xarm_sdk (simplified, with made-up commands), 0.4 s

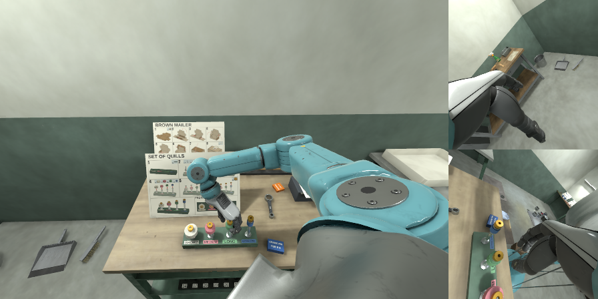R 296 -297 995, 0 1 -100, -100 -6 0, 29, tips 15 25 124, 24 69 125, 6 69 125. L 330 461 1231, 1 0 -100, -87 -50 -1, 96, tips 15 12 123, 21 -106 124, 4 -106 125. Base. Head -46 36. Camera 86 -63 1542, 56 -58 -59, -72 -70 0
right.set_servo_cartesian([295.8, -296.8, 995.0, 179.9, 0.5, -86.8])
right.set_gripper_position(260)
right.move_thumb(14.6, 24.5, 124.1)
right.move_index(24.1, 68.9, 124.9)
right.move_middle(6.4, 68.8, 125.0)
left.set_servo_cartesian([329.6, 461.2, 1231.0, -179.4, -0.2, -60.2])
left.set_gripper_position(850)
left.move_thumb(15.2, 12.0, 123.1)
left.move_index(21.2, -105.7, 124.2)
left.move_middle(4.1, -106.2, 125.3)
base.move(0.0, 0.0, 0.0)
head.move(-45.8, 36.4)

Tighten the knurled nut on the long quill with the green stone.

right.set_servo_cartesian([311.3, -325.6, 980.7, 180.1, 0.2, -86.8])
right.set_gripper_position(257)
right.move_thumb(14.7, 24.5, 124.0)
right.move_index(24.1, 69.0, 124.9)
right.move_middle(6.4, 68.1, 124.9)
left.set_servo_cartesian([329.4, 461.4, 1230.8, -179.4, -0.2, -60.2])
base.move(-0.1, -0.2, 0.0)
head.move(-45.6, 36.4)
